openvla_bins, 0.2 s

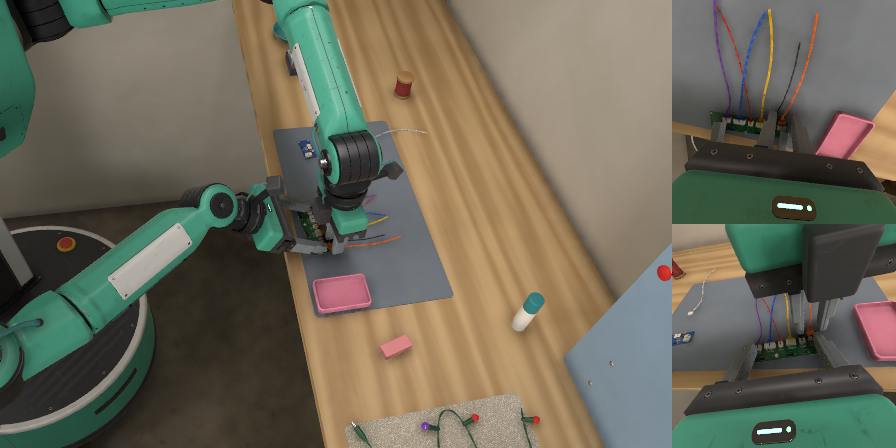R -46 4 1071, 74 15 66, 33 77 -54, 85. L -2 29 1053, -12 61 79, 33 77 -54, 22. Camera 870, 10 -60 -79

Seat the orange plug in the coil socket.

128 128 128 128 128 128 197 131 126 128 128 128 128 58
